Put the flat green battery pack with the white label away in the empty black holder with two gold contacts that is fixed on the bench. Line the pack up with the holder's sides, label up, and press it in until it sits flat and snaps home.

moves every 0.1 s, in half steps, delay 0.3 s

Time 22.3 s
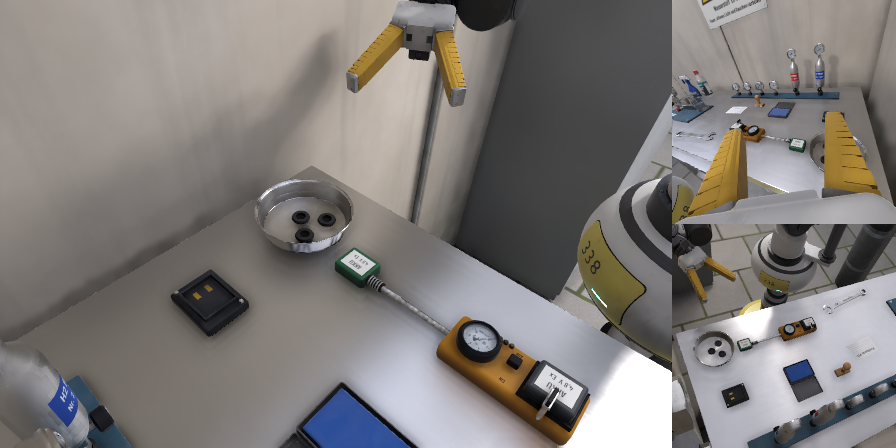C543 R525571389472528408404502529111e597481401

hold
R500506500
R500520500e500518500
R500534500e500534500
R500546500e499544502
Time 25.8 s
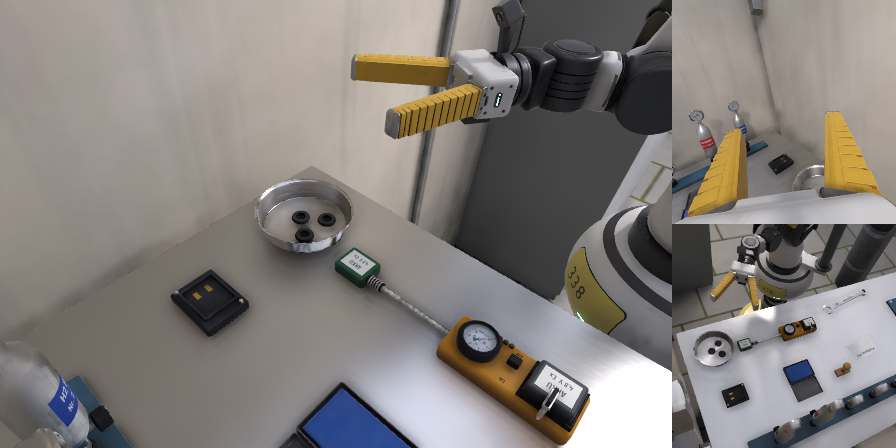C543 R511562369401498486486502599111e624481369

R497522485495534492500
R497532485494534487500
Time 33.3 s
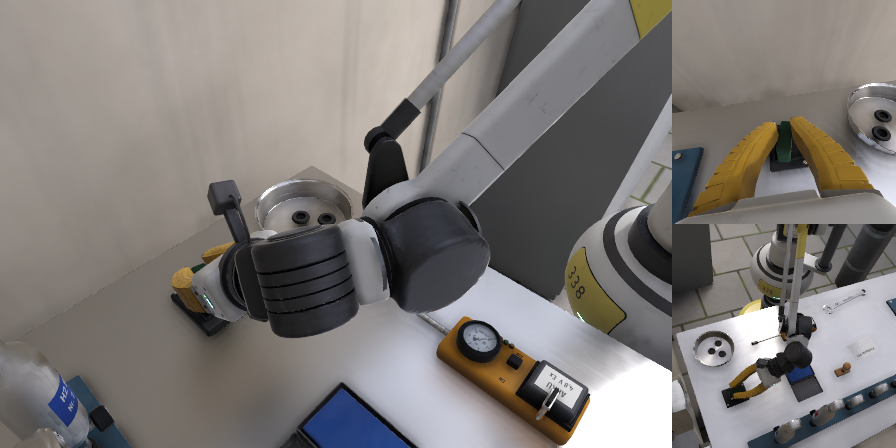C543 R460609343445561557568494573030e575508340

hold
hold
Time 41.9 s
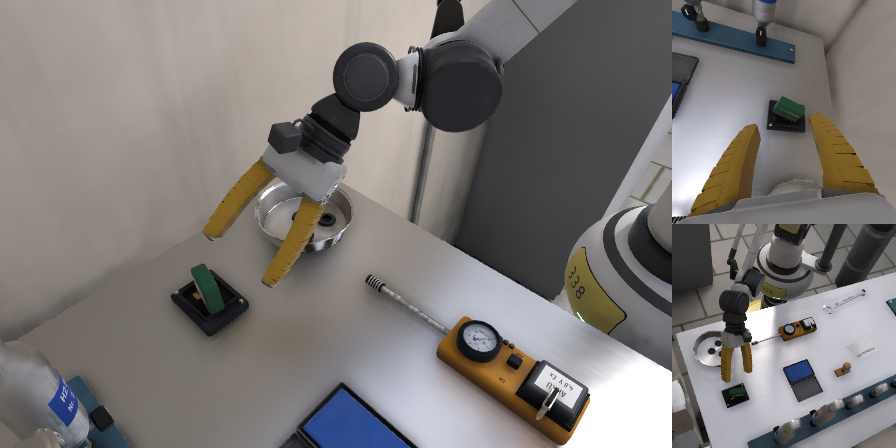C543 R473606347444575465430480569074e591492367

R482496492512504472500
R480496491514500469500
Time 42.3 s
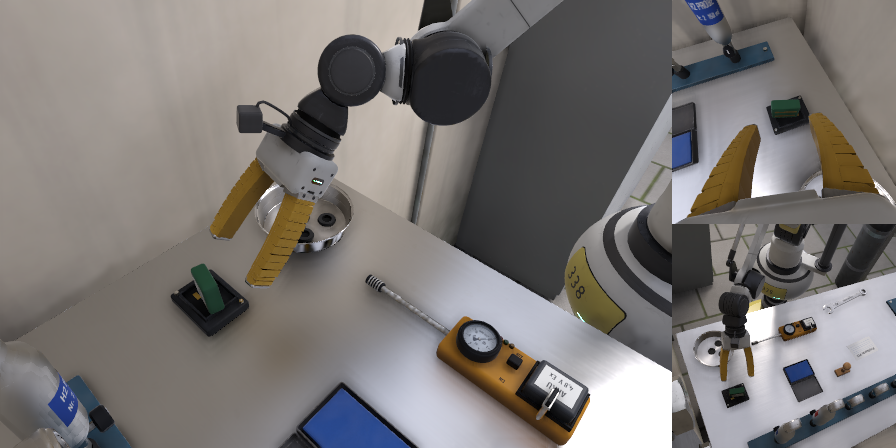C543 R471606346452582469441496581074e589493365

R478498490516500465500
R478498490516502465500
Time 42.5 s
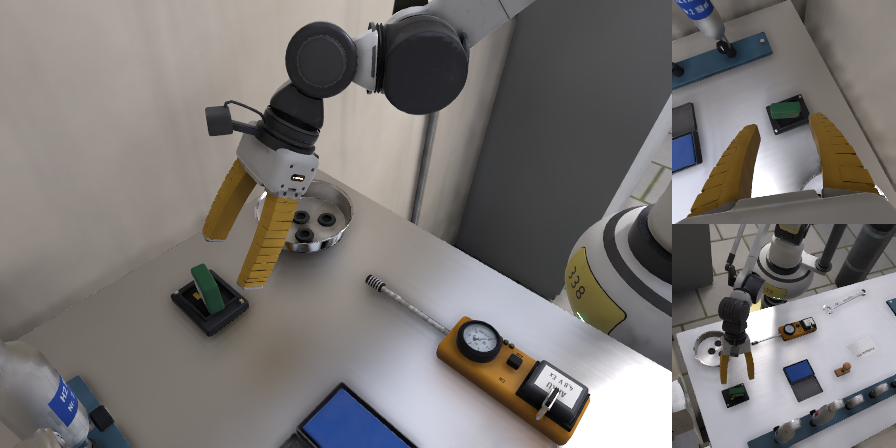C543 R469605345463589474441499581074e585495364

R480500491514502469500
R480500491514502469500
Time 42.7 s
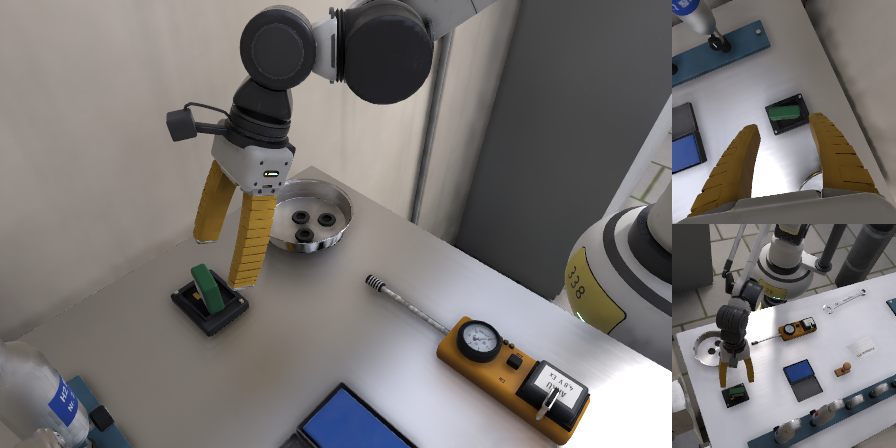C543 R467605344475595479441502581074e580499362

R477500491513502466500
R476502490513500466500
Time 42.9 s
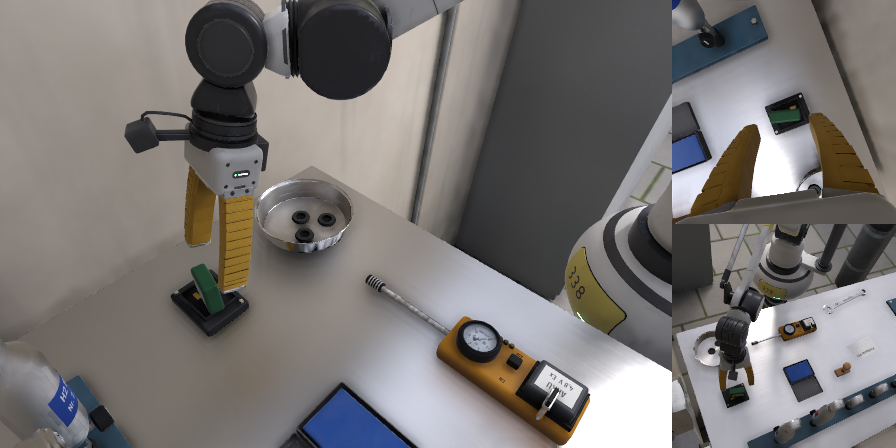C543 R464605343488598485442505581074e573505360

R480504491512500472500
R486502492511502477500
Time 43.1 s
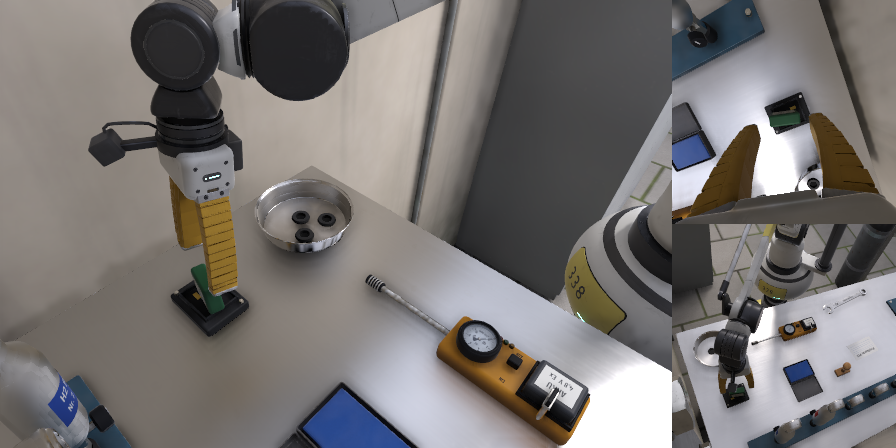C543 R462604342500600491444508582074e566513358

R490502494508500482500
R493502496504500489500
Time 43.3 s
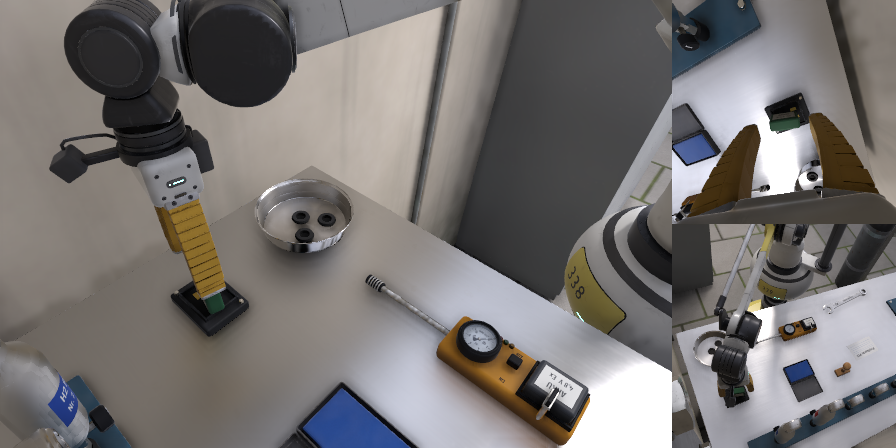C543 R460605341513599496445511583074e558523356

hold
R499502502501500498500
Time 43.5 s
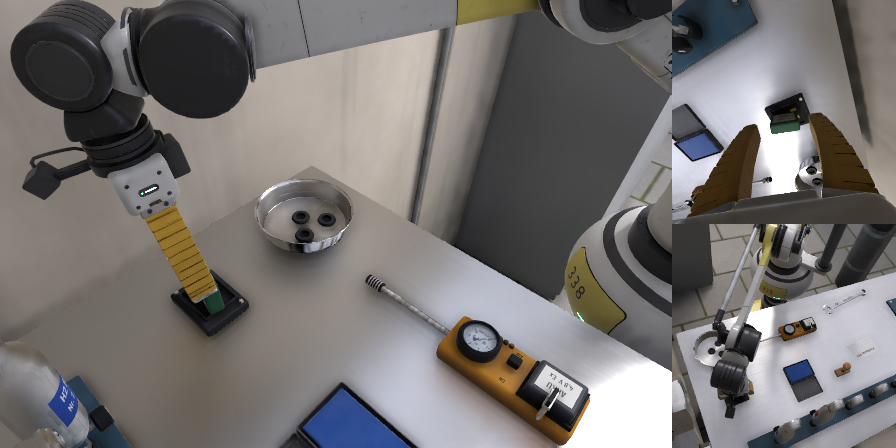C543 R458605340521598499446512584074e554532355

hold
hold
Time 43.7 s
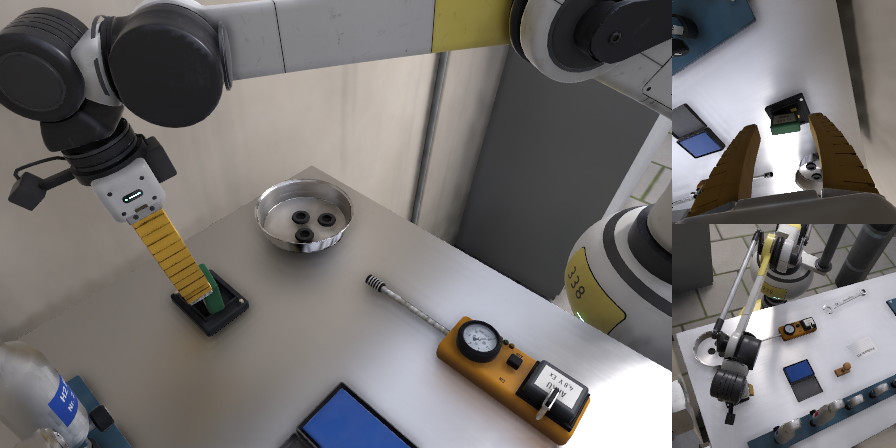C543 R458605340524597501447513584074e552535354

hold
R504512500499500502500
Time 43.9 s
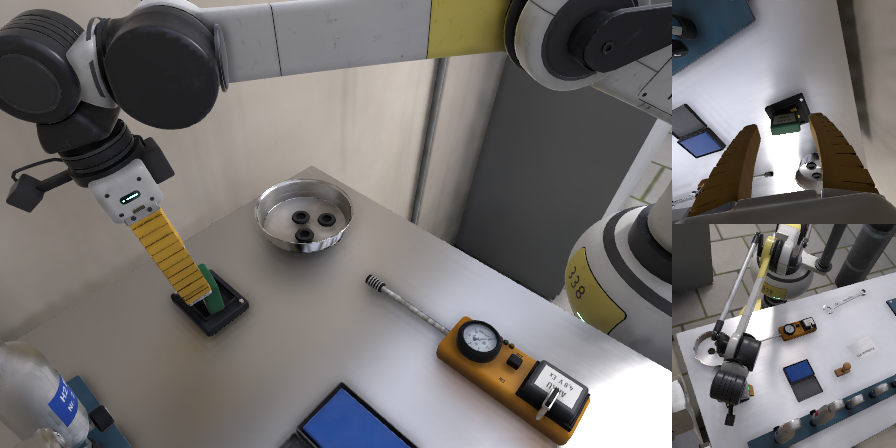C543 R458605340525597501447513584074e552536354

R507526500
R509532501501500503500
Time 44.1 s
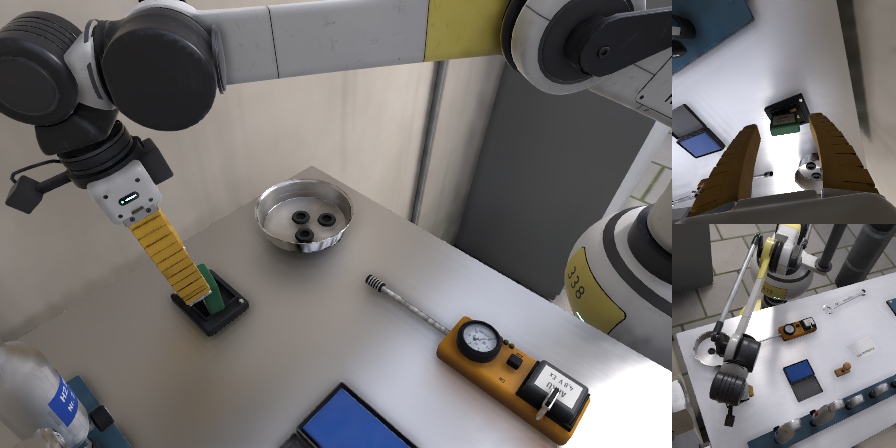C543 R458605340525597501447513584074e552536354

R507532500501500503500
R505524499
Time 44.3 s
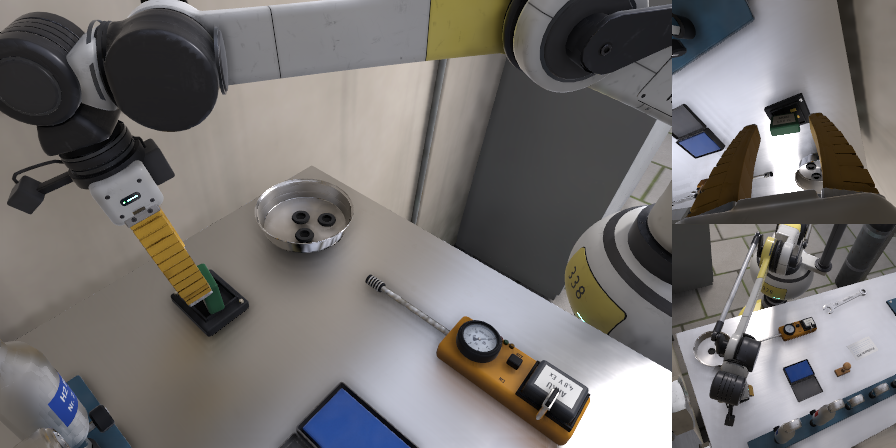C543 R458607340524597501447513584074e553534354

R503516499
hold
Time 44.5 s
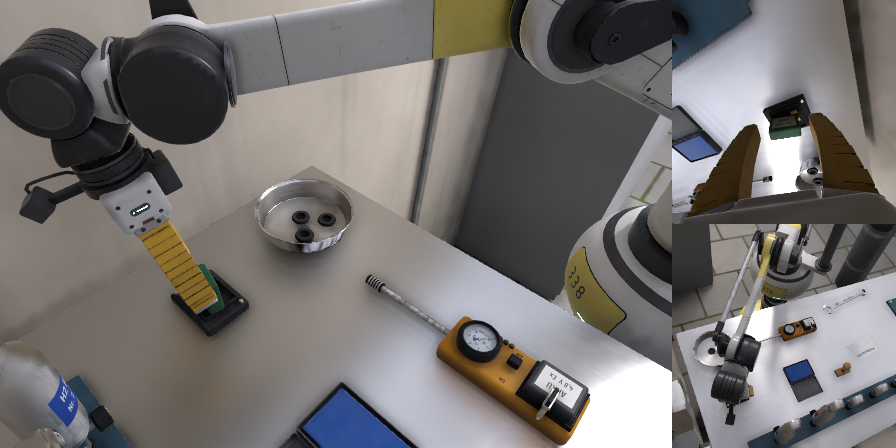C543 R459611340523597501447512584074e553533354

R500502500
R500500500500500500460
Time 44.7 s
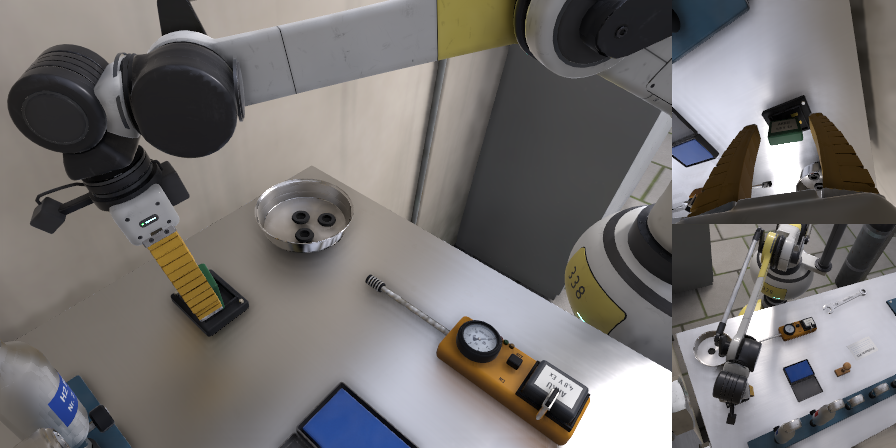C543 R460613340523597501447512584074e553533354

R500500500500500500460
R500500500500500500460
